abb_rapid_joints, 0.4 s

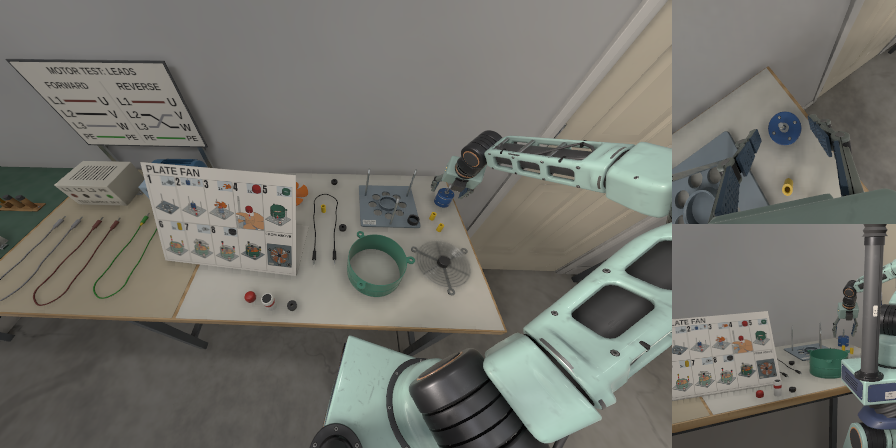R joints 46 59 66 98 -86 47 -121, 677 -47 72, 47 -5 -88, -11 -99 0, 83. Torso joints 363. Base. Camera -8 158 630, 59 19 -79, 30 -95 0
MoveAbsJ [46.4,58.7,65.5,98.1,-86.0,47.0,-120.6], vmax, fine, tool0;
g_MoveTo 83.2;
Set_torso [362.6];
Set_base [0.0,0.0,0.0];

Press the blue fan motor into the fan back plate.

MoveAbsJ [44.5,60.9,62.6,96.7,-88.8,45.1,-119.0], vmax, fine, tool0;
